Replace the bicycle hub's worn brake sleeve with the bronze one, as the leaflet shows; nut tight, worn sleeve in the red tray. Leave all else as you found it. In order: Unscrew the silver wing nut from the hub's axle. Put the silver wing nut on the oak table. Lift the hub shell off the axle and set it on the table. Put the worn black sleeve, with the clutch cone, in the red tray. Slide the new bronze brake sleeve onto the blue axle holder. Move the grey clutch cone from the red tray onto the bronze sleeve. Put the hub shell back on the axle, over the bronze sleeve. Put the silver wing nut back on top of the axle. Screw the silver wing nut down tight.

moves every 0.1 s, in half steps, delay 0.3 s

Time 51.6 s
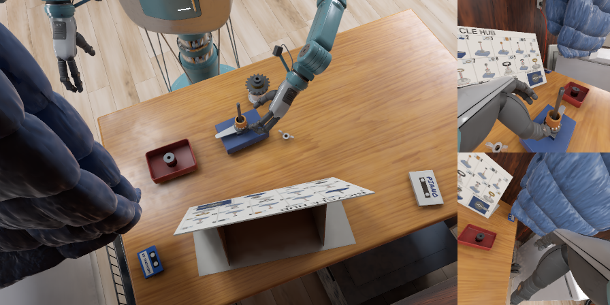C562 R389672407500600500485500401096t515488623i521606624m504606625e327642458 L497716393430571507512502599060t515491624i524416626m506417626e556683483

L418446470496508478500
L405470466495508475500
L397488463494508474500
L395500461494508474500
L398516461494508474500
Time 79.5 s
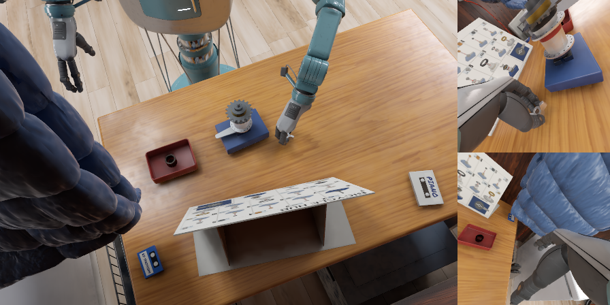C562 R389673407500600500485500401096t515488623i521606624m504606625e327642458 L519741390500600500554500584014t515470624i524442626m506442625e554683477

L484390501500512500500
L476396503500518500500
L467410506502528501500
L457432509502536501500
L453458509500538500500
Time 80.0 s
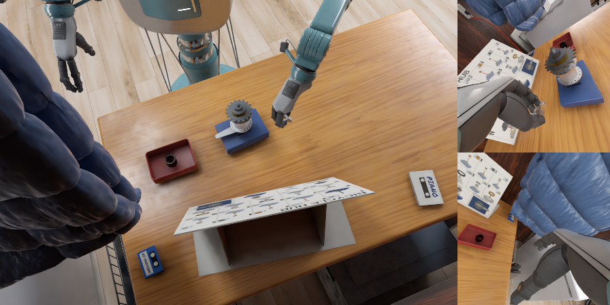C562 R389672407500600500485500401096t515488623i521606624m504606625e327642458 L516715390500600499560500580014t515471624i524442625m506442625e559673475

L451476507500538500500
L452482506502538501500
L451484507502538501500
L451484507500538500500
L453484509500538500500
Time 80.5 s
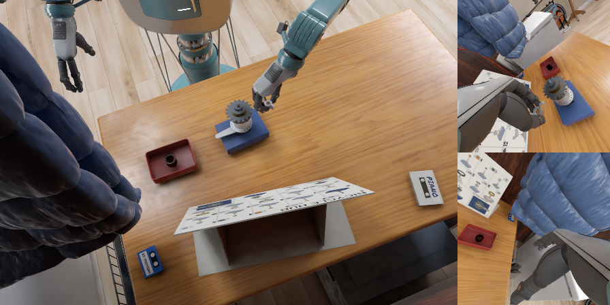C562 R389672407500600500485500401096t515488623i521606624m504606625e327642458 L504701392500600499583500556014t515471624i524442625m506442625e556671467

L453482509500538500500
L454484507502538501500
L457488506500536500500
L467502506500526500500
L481524504500516500500
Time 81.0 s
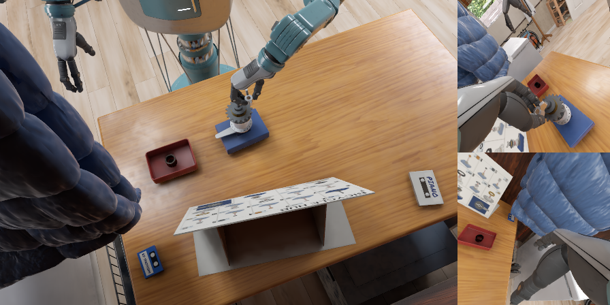C562 R389672407500600500485500401096t515488623i521606624m504606625e327642458 L491697394500600500597500524014t515471624i524442625m506442625e548674456

L492530502
hold
hold
Lt502488497i499506498
L500500500
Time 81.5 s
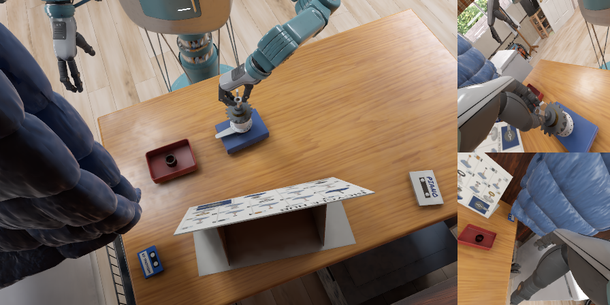C562 R389673407500600500486500401096t515488623i521606624m504606625e327642458 L485700395500600500600500507014t515471624i524442625m506442625e542676451

hold
L499504502500502500500
L499508502
L499508502
L500508500
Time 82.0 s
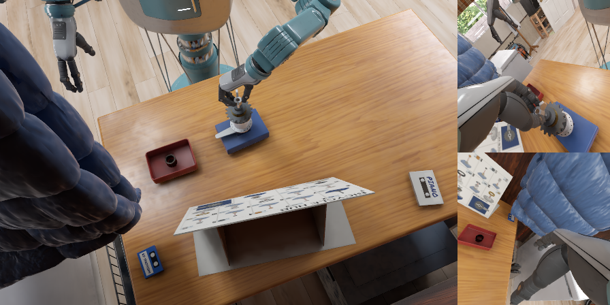C562 R389672407500600500485500401096t515488623i521606624m504606625e327642458 L485700395500600500600500507013t516470624i524442625m506442625e542676451

L500508500
L500508500
hold
L500502500
hold
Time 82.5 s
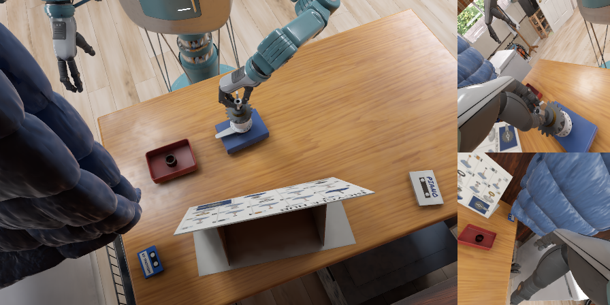C562 R389672407500600500485500401096t515488623i521606624m504606625e327642458 L485702396500600500600500506013t516470624i524442626m506442625e542677452

hold
Lt500494498i499503499m500502499
L500502500500498500500t501500500i500500501m500501500
Lt500501500i500499500m500499500
Lt500501500i500499500m500498500
Lt500502500i500498499m500497500
L500498500t500503500i500497500m500497500
L498480499t500507500i500489500m500490500
L494464498502502501500t500512500i500485500m500485500
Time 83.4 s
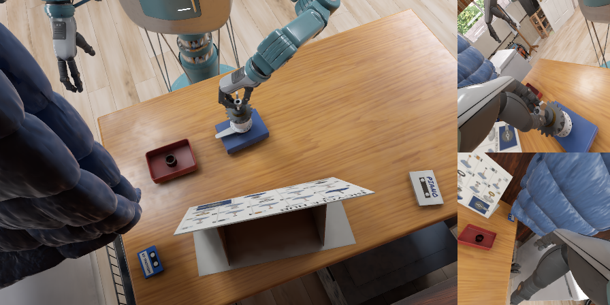C562 R389673407500600500485500401096t515488623i521606624m504606625e327642458 L485703396500600500600500507017t516472625i524440626m506441625e542677452

L477468498i500487500m500486500
L458484498t500505500m500492500
L445494498
L444502500
L463516508
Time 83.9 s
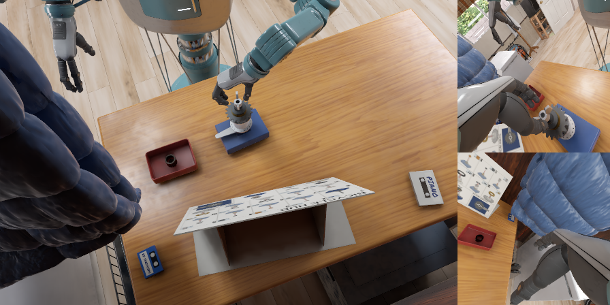C562 R389672407500600500485500401096t515488623i521606624m504606625e327642458 L483698395500600500600500506043t515483625i524425626m506425626e541676450

L486528517
L509522528500494500500
L529508532500486500500
L554500510500482500500
L568500479500478500500t500501500
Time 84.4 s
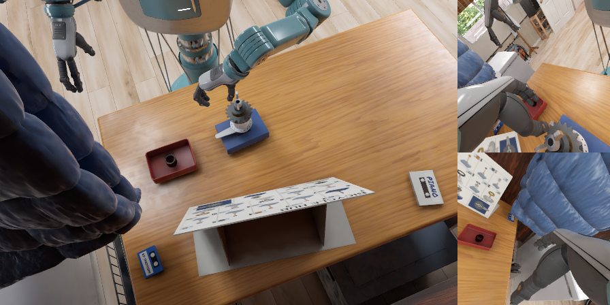C562 R389673407500600500485500401096t515488623i521606624m504606625e327642458 L472700397500600501600500506047t515484625i524423626m506422626e536679447

L547502443500478500500
L508502422500478500500t499502500
L461502437500478500500t498502500
L434500469500476500500
L437500517498478499500t498499500
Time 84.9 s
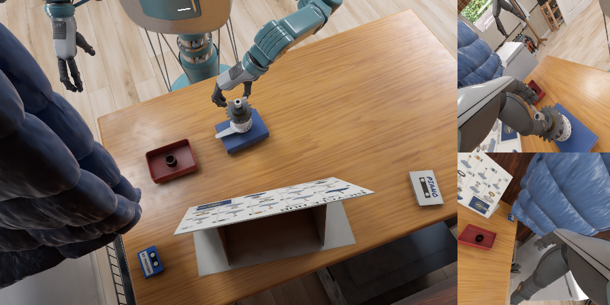C562 R389672407500600500486500401096t515488623i521606624m504606625e327642458 L484701395500600500597500523045t517482625i524423626m506422626e543677454

L460500555498478499500t499497500
L506500565500478500500
L548500550500478500500t503497500
L572502509500476500500t503500500
L570504466500476500500t502502500
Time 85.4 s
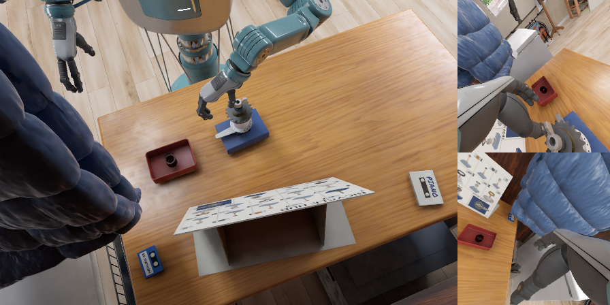C562 R389673407500600500485500401096t515488623i521606624m504606625e327642458 L472701392500600500591499542048t512486624i524423626m506422626e538680450

L537504433502478501500
L495500423500478500500t499503500
L453500448500478500500
L430500488498478499500t498499499
L444500534498478499500
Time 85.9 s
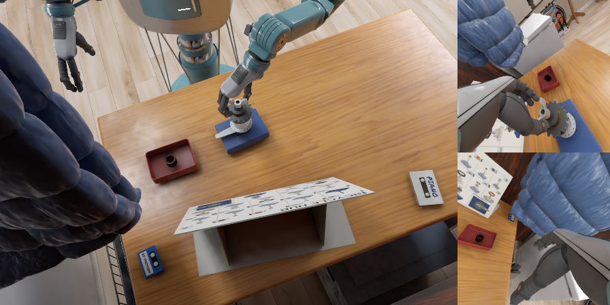C562 R389672407500600500485500401096t515488623i521606624m504606625e327642458 L485702391500600501580500560046t517483625i524423626m506422626e546678457

L476500563498478499500t501496500
L524502563500478500500
L564502542500476500500
L574502495500476500500t502502500
L562502453500478500500t500503500
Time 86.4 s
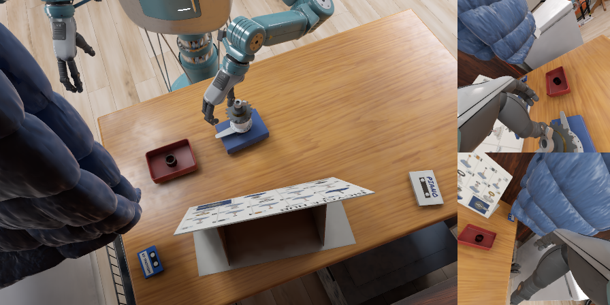C562 R389673407500600500485500401096t515488623i521606624m504606625e327642458 L474702391500600500566500575045t513483624i524423626m506422626e540681453

L523502428502478501500
L479500429500478500500t497502500
L445500464498478499500
L432500507498478499500t498498500
L456498550500478500500t500497500
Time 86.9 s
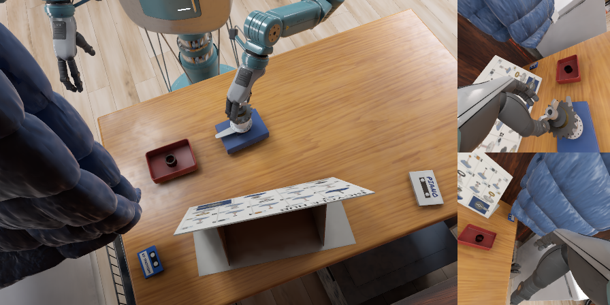C562 R389672407500600500485500401096t515488623i521606624m504606625e327642458 L488702387500600501548499588048t517485624i524423626m506422626e545679458

L491500572500478500500t503497501
L541502560500478500500
L573502529500478500500t502502501
L571502481500476500500t501503500
L550502442500476500500t499502500
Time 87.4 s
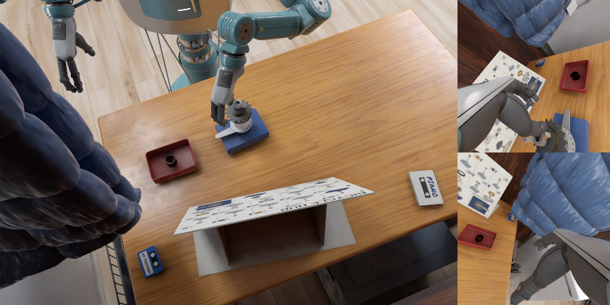C562 R389673407500600500485500401096t515488623i521606624m504606625e327642458 L477702391500600501529500596044t513481624i524423626m506422626e538684453

L506502429501478498500t498501499
L463502441501478498500t497499499
L439500482498478499500t498497499
L437498527498478499500t500496500
L469498559498478499500t503497500
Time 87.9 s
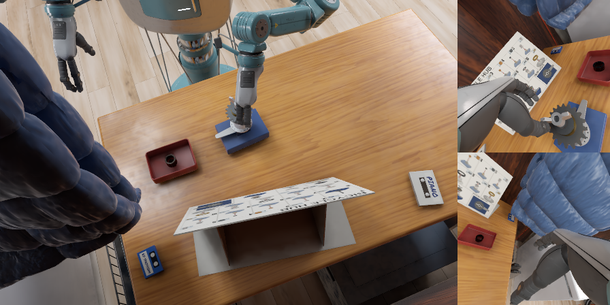C562 R389672407500600500485500401096t515488623i521606624m504606625e327642458 L490703385500600501508499600049t516487625i524423626m506422626e541682455

L509502572500478500500
L541502550500480500500t503502501e539500532
L551502521500484500500t501503501
L528502512t499503500
L500504514t496503500
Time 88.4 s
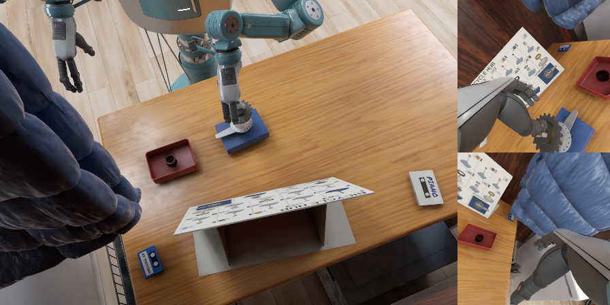C562 R389673407500600500485500401096t515488623i521606624m504606625e327642458 L481702391500600500488500599043t515480624i524423626m506422626e533687452

L492502512t495502500
L495500504500500500500
Lt499500500
Lt500499500
hold
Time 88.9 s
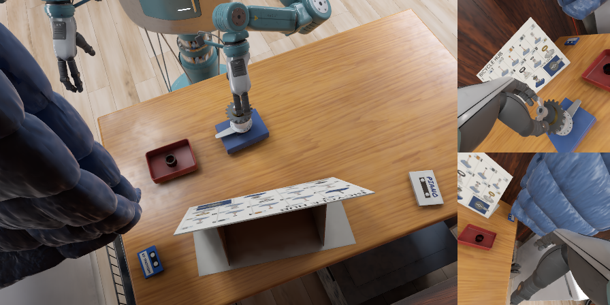C562 R389672407500600500485500401096t515488623i521606624m504606625e327642458 L487703396500600500481500598047t516484625i524423626m506422626e538686456

L500500500500504500500t500494500i500507500m500506500
L500500500500514500500t500489500i500513500m500512500
L501500498500526500500t500488500i500514500m500513500
L499500497500538500500t500499499i499502499m500502499
L499502497500548500500t501486496i498507497m500503497
L499500497500554500500t502471490i498514495m499509495
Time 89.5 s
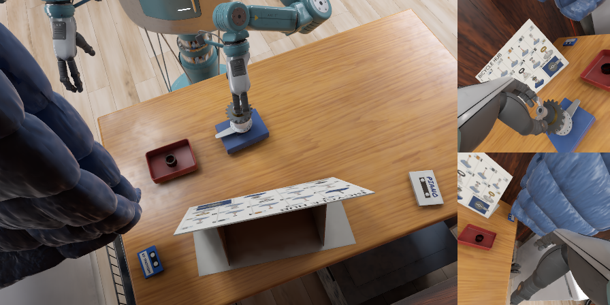C562 R389673407500600500485500401096t515488623i521606624m504606625e327642458 L486703396500600500485500599036t515480625i524429626m506428626e539686456

L499498497502556501500t503461484i498520493m499515493
L499498497499556502500t501470487
L499498494499556502500t501470486i497521492m500509497
L499500494499558502500i497522492m500508498
L497500493499558502500t500474488m500504500
